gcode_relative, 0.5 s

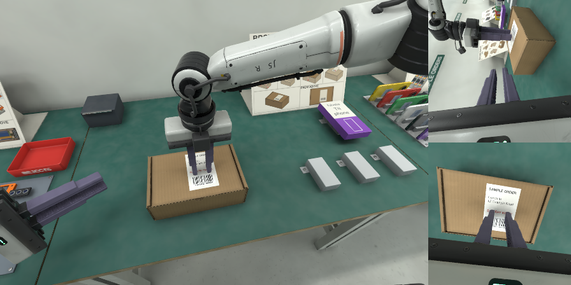R 437 -16 102, 1 0 -100, 8 -100 0, 25. L 388 206 160, 58 -80 -14, -24 -1 -97, 14. Base. Camera 148 -10 518, 67 -9 -74, -13 -99 0

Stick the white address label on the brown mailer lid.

T1 G91 G1 X-21.4 Y-0.9 Z-1.7
T2 G91 G1 X0.7 Y3.3 Z1.0
